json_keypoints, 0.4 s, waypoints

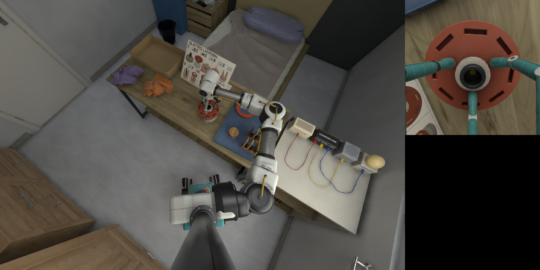R 647 -109 888, 0 0 -100, -8 100 0, 63, tips 0 -38 199, 33 19 199, -33 19 199. Base. Camera 76 -12 1834, 36 -3 -93, -10 -100 0
{"arm": {"points": [647.2, -109.3, 1007.6, 650.4, -150.9, 887.7, 644.2, -68.1, 887.6], "thumb": [0.0, -37.9, 199.4], "index": [32.8, 19.3, 199.4], "middle": [-32.5, 19.3, 199.1]}, "base": [0.0, 0.0, 0.000]}

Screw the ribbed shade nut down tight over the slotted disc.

{"arm": {"points": [648.9, -108.6, 1008.1, 684.7, -128.0, 888.2, 613.0, -90.3, 888.1], "thumb": [0.0, -36.7, 199.5], "index": [31.7, 18.7, 199.5], "middle": [-32.3, 18.8, 199.1]}, "base": [0.0, -0.1, 0.000]}
